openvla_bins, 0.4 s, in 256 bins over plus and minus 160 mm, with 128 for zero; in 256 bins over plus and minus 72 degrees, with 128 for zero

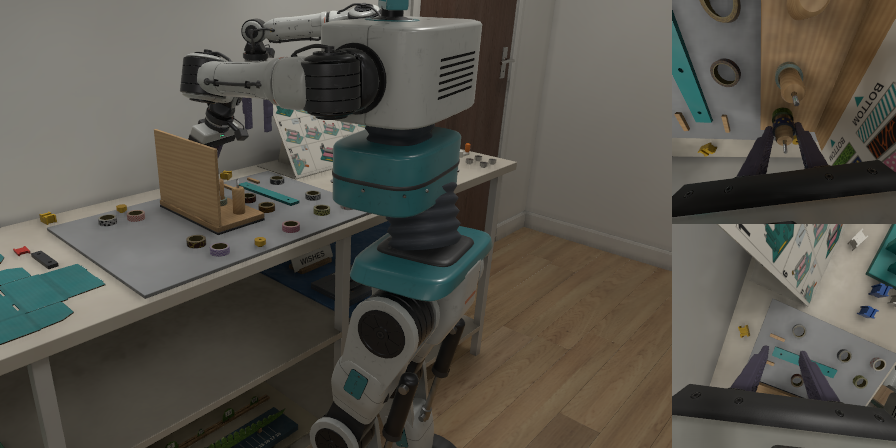R -221 -279 1686, -1 93 38, 87 20 -45, 56. L -359 -119 1555, -38 76 53, -49 32 -81, 41. Base. Camera 1359, 2 -93 -38

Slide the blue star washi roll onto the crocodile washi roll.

128 128 128 128 128 128 111 128 136 132 128 128 127 113 128 128 128
